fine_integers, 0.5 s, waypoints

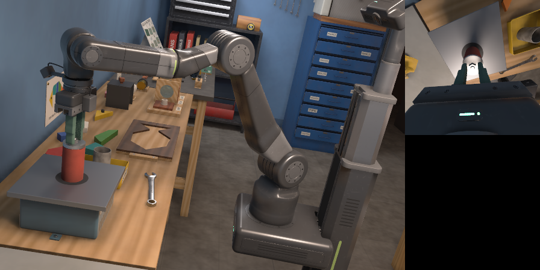R 619 309 222, 0 0 -100, -19 -98 0, 25. Base. Camera 269 1303 648, 4 -94 -34, -98 -10 16
61882,30871,22210,31235,-2945,-5,2500,0,0,0

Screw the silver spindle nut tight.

61894,30854,22292,31232,-3018,-2,700,-1,-32,6
